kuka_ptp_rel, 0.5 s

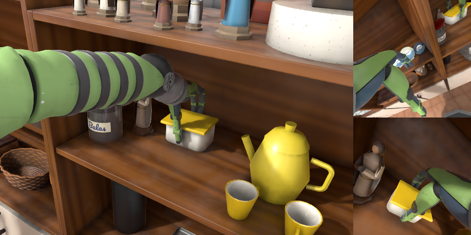R joints 6 16 1 86 -19 21 -5, 754 -384 53, 34 -3 -94, 94 4 34, 84, tips 15 -7 147, 23 92 144, 6 93 143. L joints -47 6 6 101 -45 69 62, 441 -5 123, 0 0 -100, -100 0 0, 118, tips 15 27 141, 23 -110 144, 6 -110 144. Torso joints 377. Camera 165 -686 408, 77 44 -46, 52 -85 6

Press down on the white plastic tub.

R: PTP_REL {A1 -0.10, A2 0.01, A3 -0.14, A4 0.23, A5 -0.09, A6 -0.24, A7 0.14}
R: GRIP(70.4)
R: SET_thumb({thumb_x 0.1, thumb_y 2.3, thumb_z 0.7})
R: SET_index({index_x -0.1, index_y 0.7, index_z 0.0})
R: SET_middle({middle_x -0.1, middle_y 0.5, middle_z 0.2})
